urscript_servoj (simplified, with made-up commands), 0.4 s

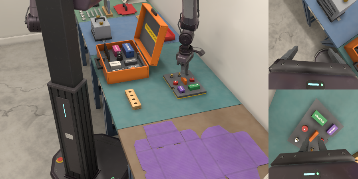R joints 49 84 -110 94 -29 -8 11, 241 -488 875, 0 0 -100, -100 9 0, 30. L joints -22 -8 38 118 -62 -68 26, 338 336 970, 34 0 -94, 0 -100 0, 110. Torso joints 944. Base. Camera -1229 -908 1817, 74 36 -57, 42 -91 -3
right: servoj([0.8574, 1.4715, -1.9201, 1.6404, -0.5122, -0.1312, 0.1962])
right: rq_move(186)
left: servoj([-0.3866, -0.1481, 0.6614, 2.0661, -1.0840, -1.1922, 0.4509])
left: rq_move(0)
set_torso([0.944])
set_base([0.000, 0.000, 0.0000])

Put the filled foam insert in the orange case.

right: servoj([0.8278, 1.4657, -1.8917, 1.6322, -0.5138, -0.1272, 0.4979])
set_base([0.000, 0.000, 0.0001])
